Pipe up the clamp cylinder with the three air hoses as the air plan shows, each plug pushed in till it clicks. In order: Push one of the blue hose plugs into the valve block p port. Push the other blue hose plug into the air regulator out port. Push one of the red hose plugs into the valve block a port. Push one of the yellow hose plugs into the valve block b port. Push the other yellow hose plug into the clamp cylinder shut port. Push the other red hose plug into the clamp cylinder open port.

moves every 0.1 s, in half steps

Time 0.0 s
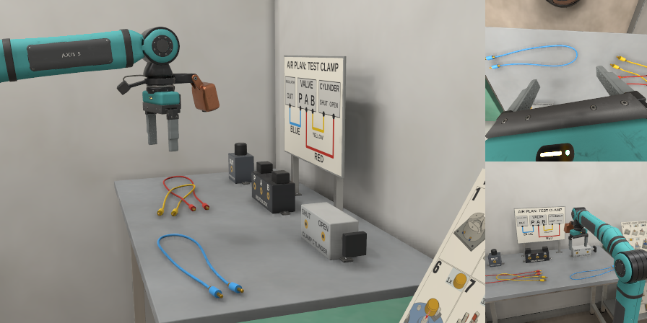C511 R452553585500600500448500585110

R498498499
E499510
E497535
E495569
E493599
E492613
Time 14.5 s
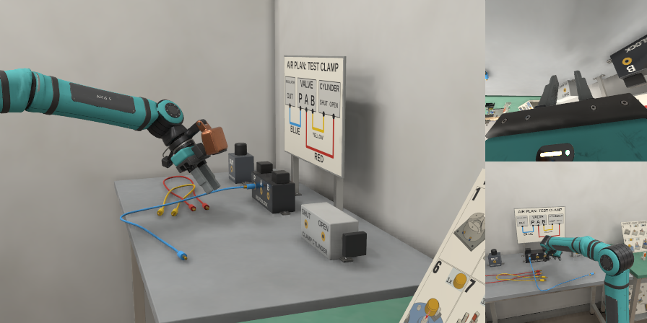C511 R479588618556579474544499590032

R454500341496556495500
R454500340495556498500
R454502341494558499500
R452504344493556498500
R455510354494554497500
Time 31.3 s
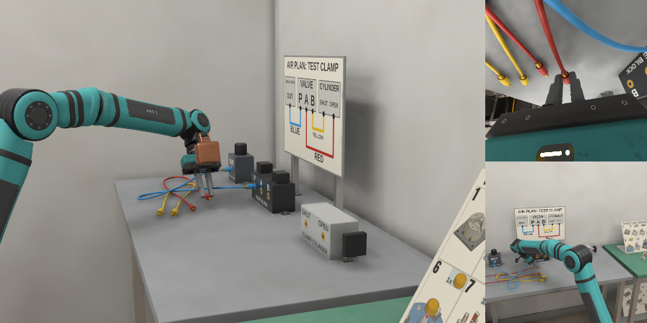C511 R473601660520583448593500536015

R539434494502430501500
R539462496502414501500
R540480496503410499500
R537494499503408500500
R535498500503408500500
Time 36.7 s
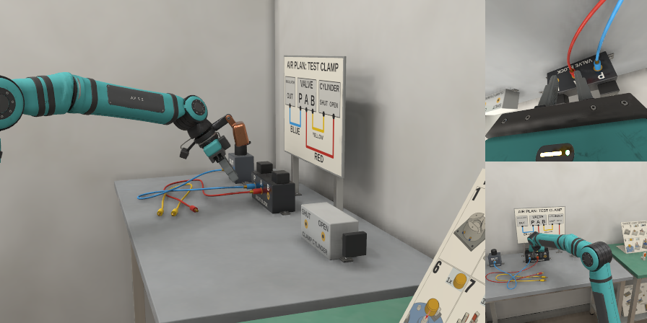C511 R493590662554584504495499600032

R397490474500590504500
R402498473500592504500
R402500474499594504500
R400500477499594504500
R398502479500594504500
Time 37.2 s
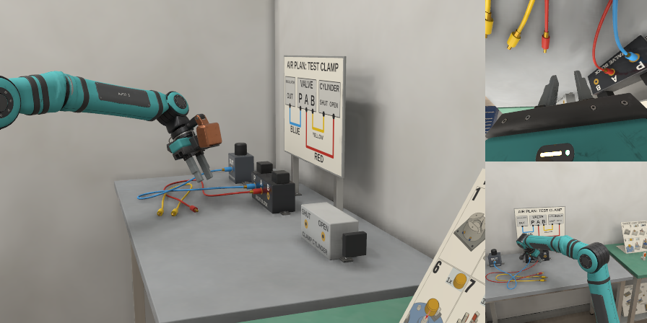C511 R472589657543585470559499581032

R398504478501594504500
R397508480501592504500
R402516482500588503500
R410522485501580503500
R423528487498570504500
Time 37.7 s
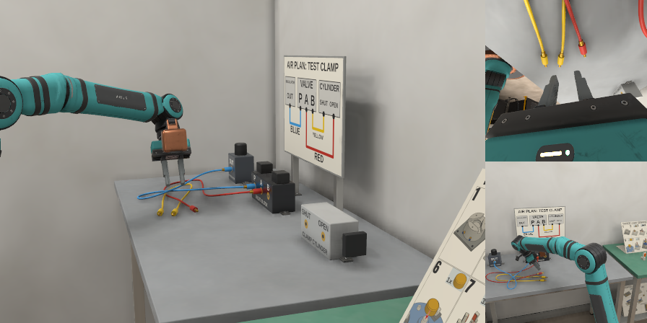C511 R449592653512586451598499522032

R434530490499558504500
R450528493499544504500
R464522495500530502500
R482512496500516502500
R492506496
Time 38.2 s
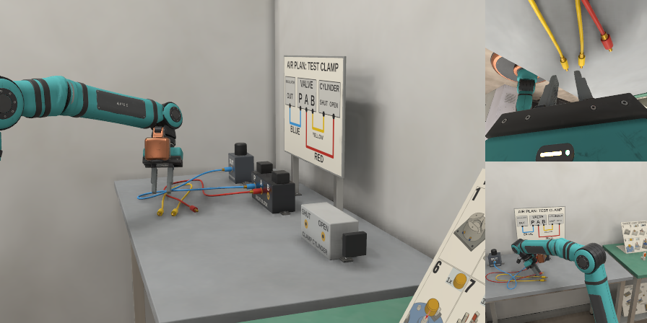C511 R440597652498586449600500495032

R498500498500502502500
hold
hold
R498510492500498500500
R497524486
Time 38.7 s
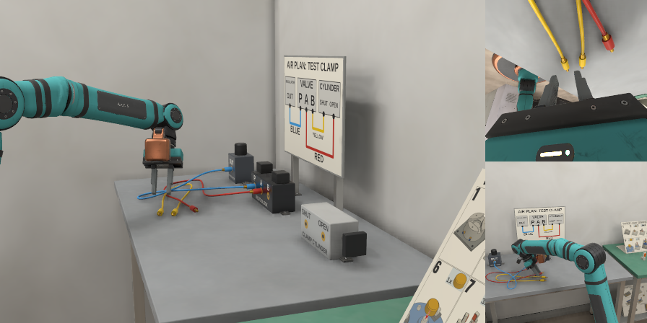C511 R440598651497586449600500495032

R497538480496496500500
R497544478496496500500
R497544480494496500500
R497536482494498500500
R500528486494500500500
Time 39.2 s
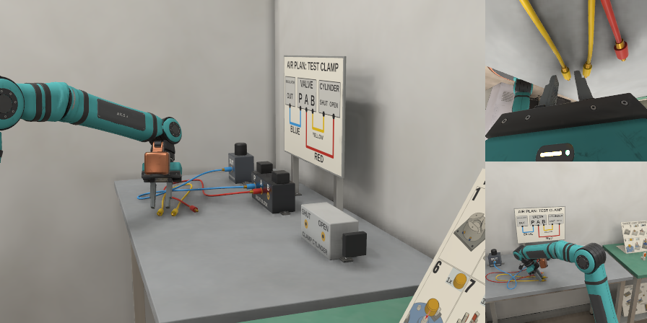C511 R439608648498584446600500498032

R500520490496500500500
hold
hold
hold
R500498498500500500468
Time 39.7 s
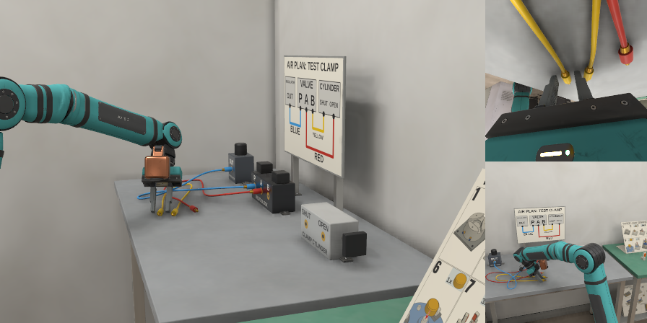C511 R439610647498583445600500498031

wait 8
R500500496
hold
hold
R506482498504500500500
R514462498508498500500
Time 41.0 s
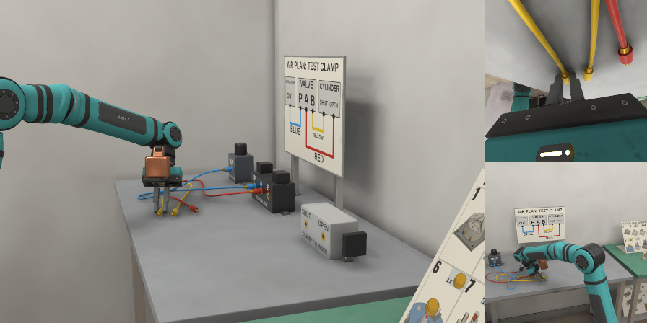C511 R440610647498583445600501498014

R534432497514490500500
R550414495516478500500
R572418491514452500500
R586436489508428500500
R590462487502410498500
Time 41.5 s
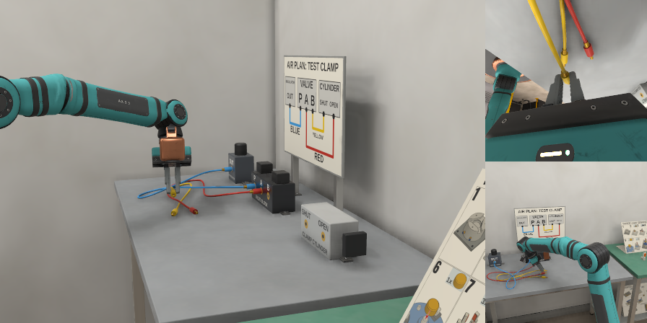C511 R451595646509588454598501522014

R587480488498404498500
R583492490496402494500
R580496491497402494500
R579498492496402492500
R578496494499402493500
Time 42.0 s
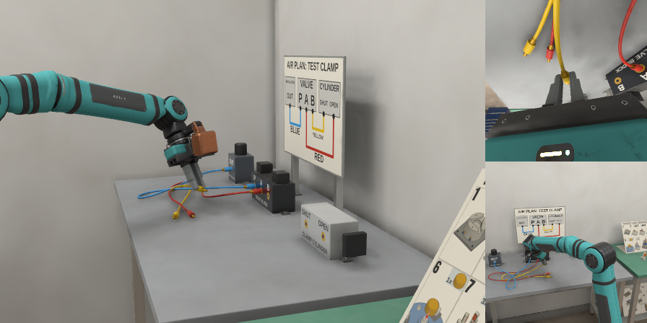C511 R470592644539587470559501581014

R576498496500402493500
R576498498501404493500
R578506500501408491500
R582514504502414491500
R583526507502434494500
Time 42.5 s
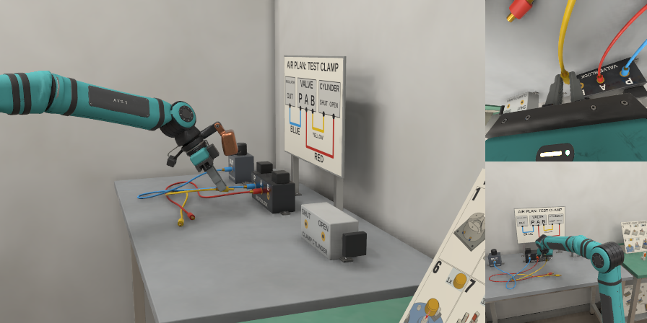C511 R487593645553585503493501600014

R575536511502456496500
R559536510502478498500
R539530509
R520514503501496498500
hold
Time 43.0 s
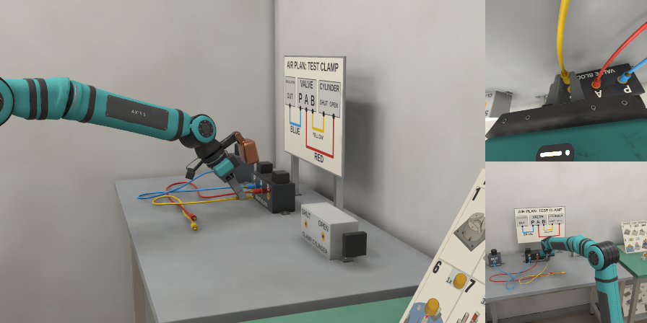C511 R499600647553584515473500596014

hold
hold
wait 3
R498496501
hold
hold
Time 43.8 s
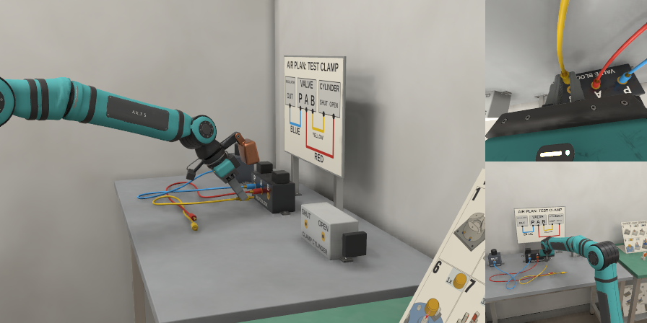C511 R499600647553584515473501596014

hold
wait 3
R514498502
R528498504502500499500
R541498508
R541496510
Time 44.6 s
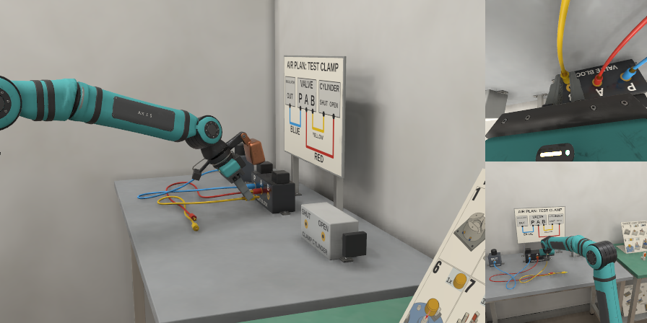C511 R504600648553583515473500596014

R535496510
R527496508
R522498504
R520498504
R520498504
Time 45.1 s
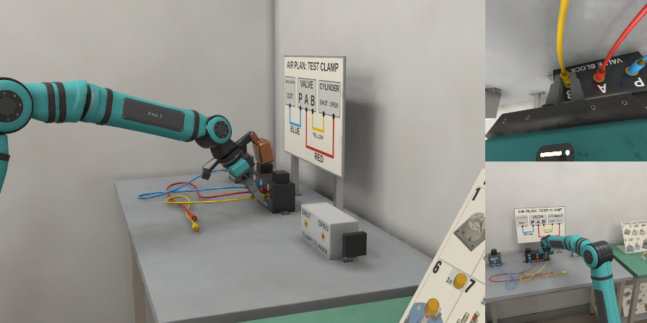C511 R510601650553583515473500596014

R521496506
R524498505
R524498505
R520498504
R520498504
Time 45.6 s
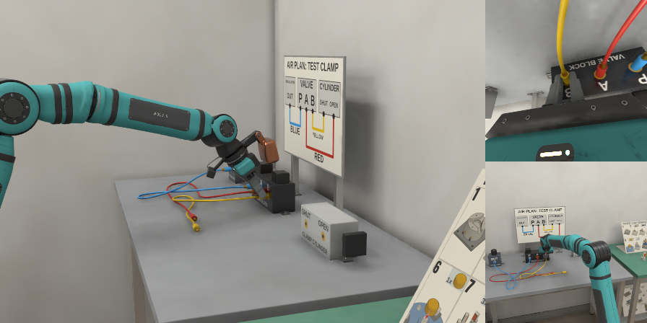C511 R514600651552584515473500596014

hold
R510498501
R502498499
R495498496
hold
R495498496
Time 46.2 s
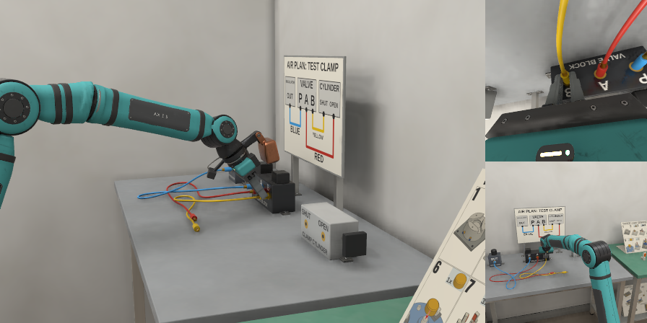C511 R514600651553583516473499596014

hold
hold
R495496496500500500518
hold
R497496497
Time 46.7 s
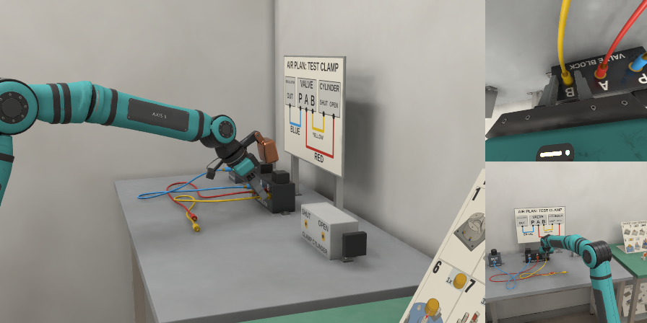C511 R513600650554583516472499596032

hold
hold
R498498499
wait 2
R488484497
R476470491500502500500
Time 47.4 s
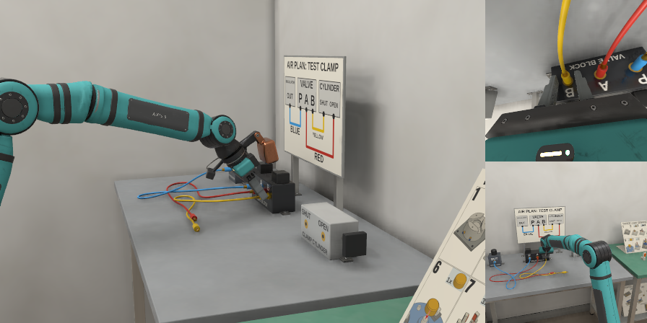C511 R513600651553583516472500596032

R454448480500510500500
R437438467500524500500
R422442450501548498500
R416458438498568498500
R418478429498584498500
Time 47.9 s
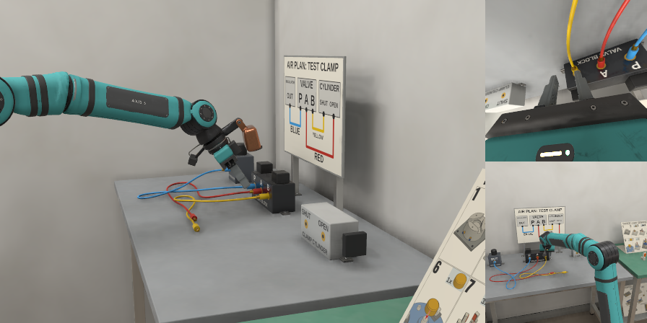C511 R500590643556583503496499600032

R425490429498590498500
R428498428498592498500
R429500430498592498500
R427504429495592498500
R426508431495592498500
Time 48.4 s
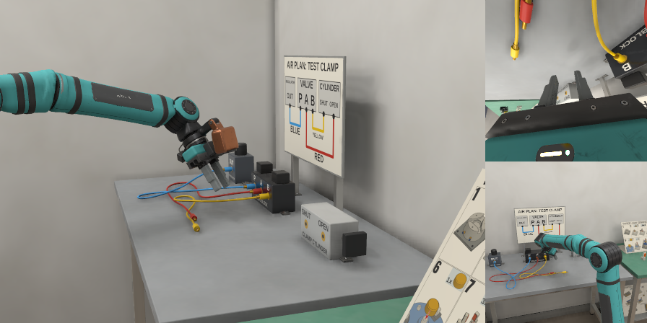C511 R485589629549582470553499585032

R427516437496586501500
R432522444497580500500
R441528453497568500500
R452530460497556501500
R463528471496542503500
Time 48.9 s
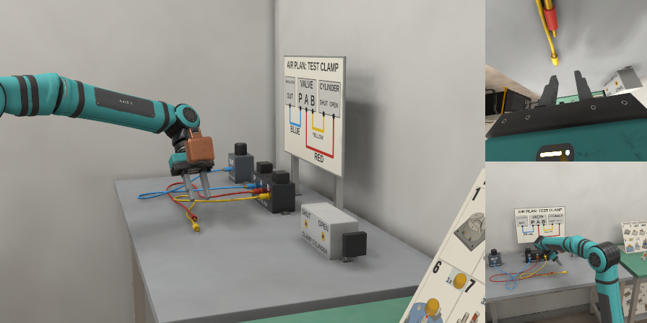C511 R470594616523581445593499537032

R474522479497530503500
R485512489
R493504494499508502500
hold
hold
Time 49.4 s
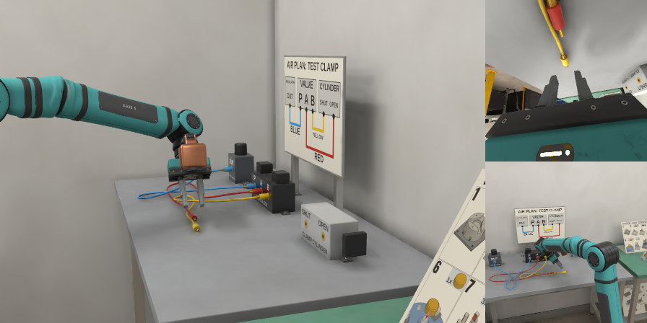C511 R467597614514580442597500523032

hold
R499512494504500501500
R503526488506500501500
R504540482508500500500
R504546482506498499500
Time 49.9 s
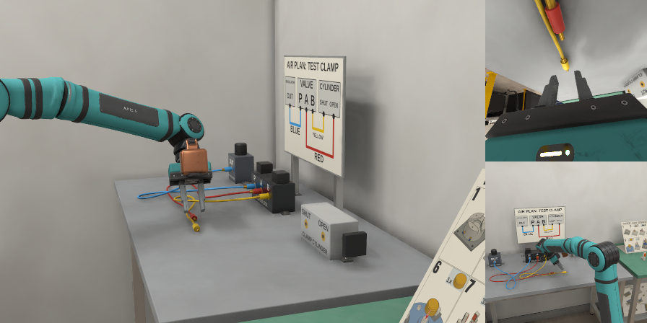C511 R467601612513582444597500523032

R502544484
R501538486
R501528488502500500500
R500520492
R499510496
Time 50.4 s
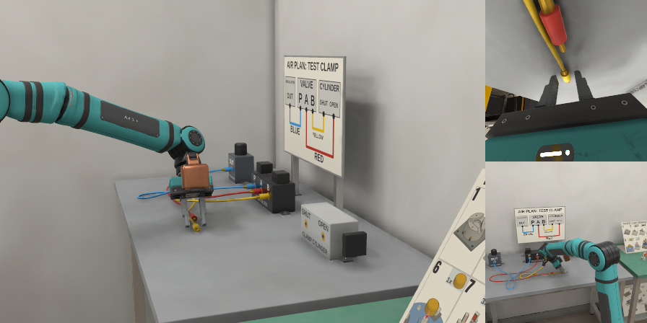C511 R468609609513583446597500524032

hold
R500500498
R500498498500500500468
hold
hold
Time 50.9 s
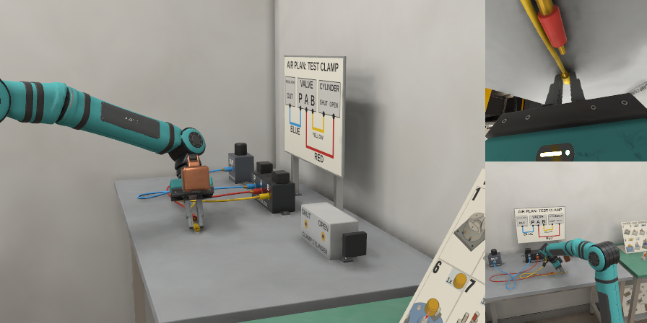C511 R468610609513583446597500524015

hold
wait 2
R503480495
R511460488500498500500
R529430476500490500500
R545414462500478500500
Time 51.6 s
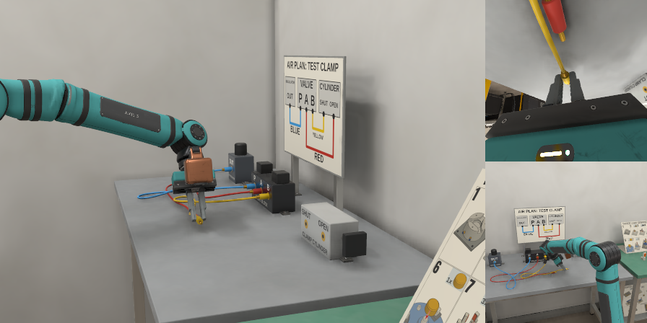C511 R470605608514583446597500525014

R566416445500452500500
R581434433501428498500
R584462429501410498500
R583480432501404498500
R578494435501402498500
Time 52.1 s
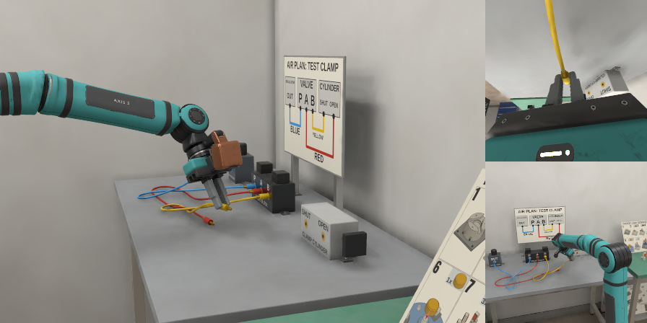C511 R488592593540584463567501574014

R575496439501402499500
R567498443502408496500
R561498450503416496500
R559502453501422497500
R561506458501426498500
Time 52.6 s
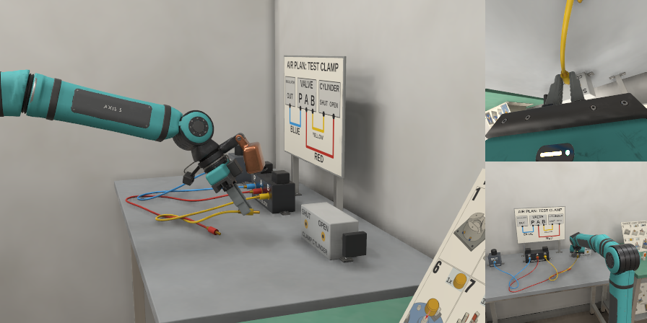C511 R503593582554584495508500600014

R566514463500430498500
R567524474502444498500
R569534488500458500500
R557536498500476500500
R542530504
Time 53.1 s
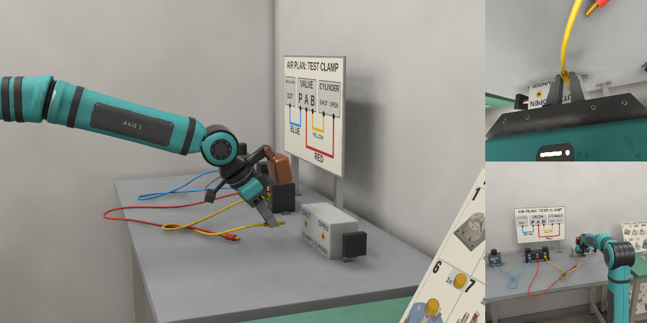C511 R517599578553584514473500596014

R519514505
R507506504
hold
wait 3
R496496501
hold
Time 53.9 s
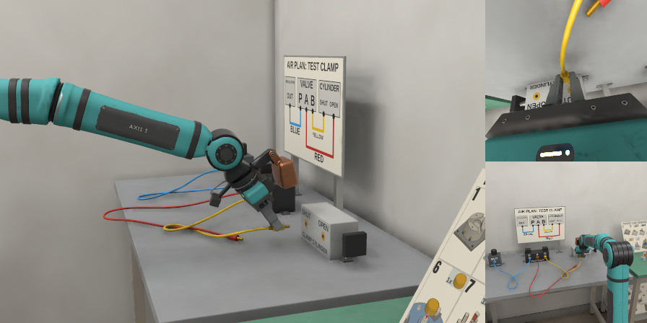C511 R519601578553584515473500596014

hold
R498496501
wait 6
R512496503
R527496508502498499500
R540498511
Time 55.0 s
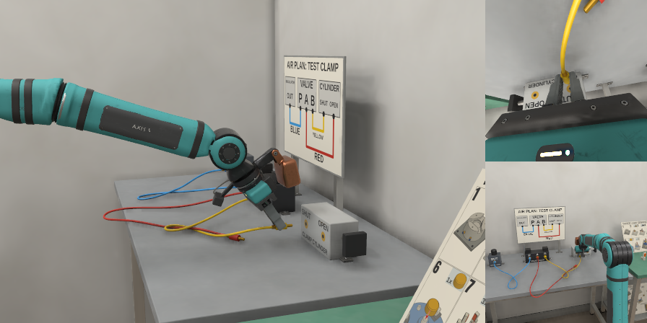C511 R522601579553583515473500596014

R542498512
R535496510
R524494509
R519496507
R517498507
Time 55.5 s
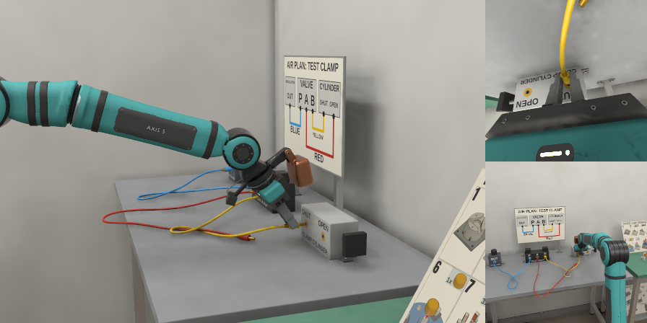C511 R529601581553583516472499596014

R519496506
R521496506
R523498507
R522498509
R517498507
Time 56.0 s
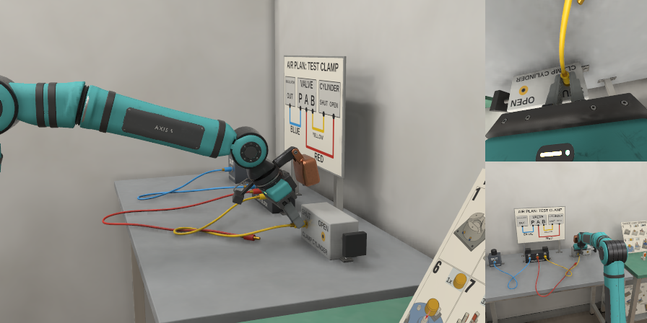C511 R533600582552584516472499596014

R517498507
R513498504
R508498502
R502498501
R494498498
R492498498
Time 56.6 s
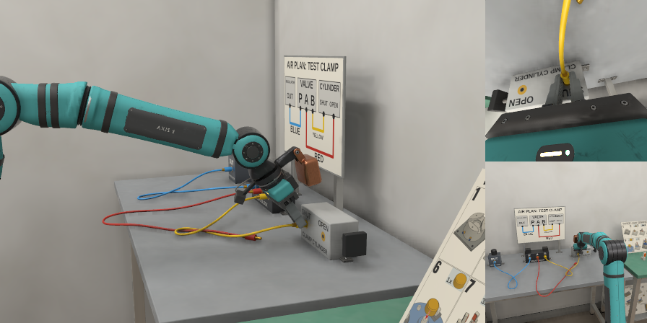C511 R533601582553584516472499596014

hold
hold
R494496500499500502518
hold
hold
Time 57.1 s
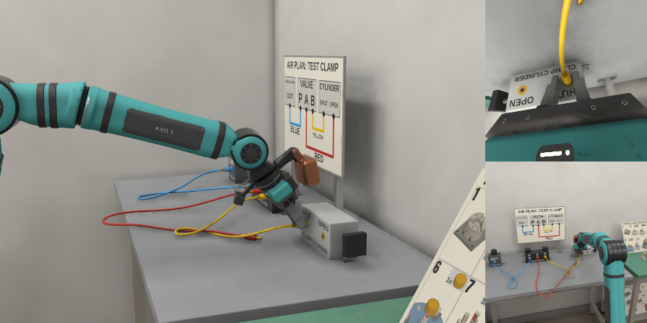C511 R533601582553583516472499596032

hold
hold
hold
R487484496500500500495
R473468494498502499500
R450448494498508499500
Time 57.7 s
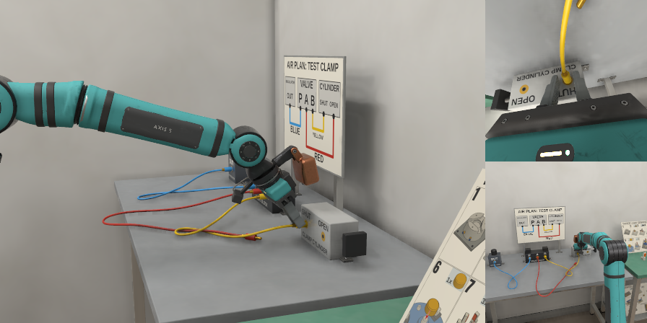C511 R532600582553583516472499596027

R432438499498518499500
R418446511501538498500
R412462524500554500500
R413484533500568500500
R416502538498572500500
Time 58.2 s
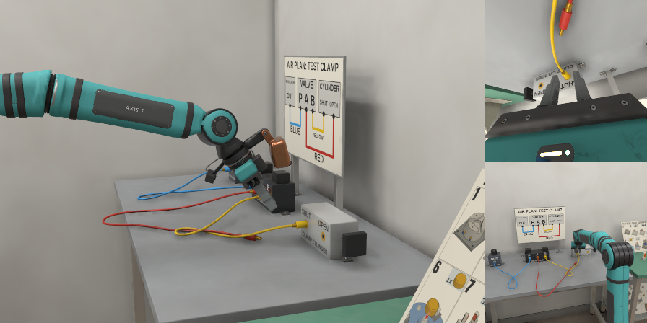C511 R515589584555583500501499600027

R424518537498570498500
R433528532498560498500
R448534524498546500500
R463532516498532501500
R479524511498520501500
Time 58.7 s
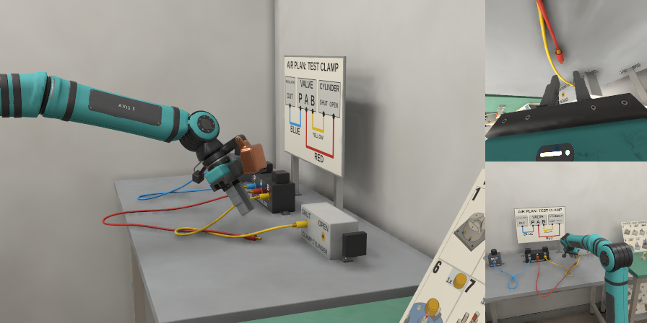C511 R502595591551583476542500591027

R489512505
hold
R497498499
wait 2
R501510497503500501500
R504524495
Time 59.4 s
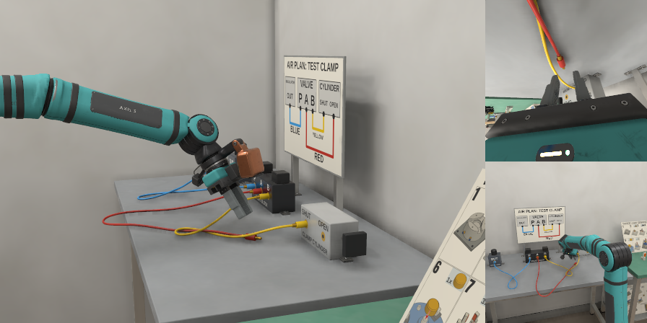C511 R501597592550583474546501589027

R509540491
R511546490
R507544487
R504538487
R501528488
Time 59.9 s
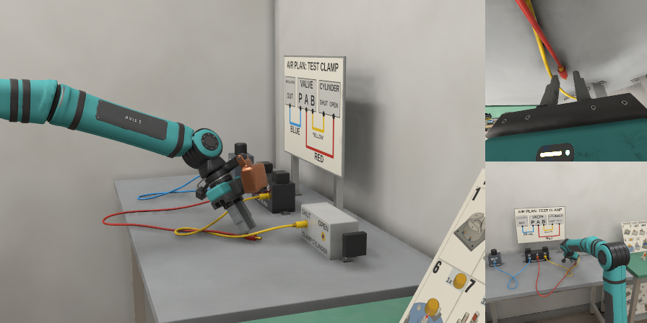C511 R503606590550583474546500589027

R499520489
hold
R498502496
hold
R497500499500500500473
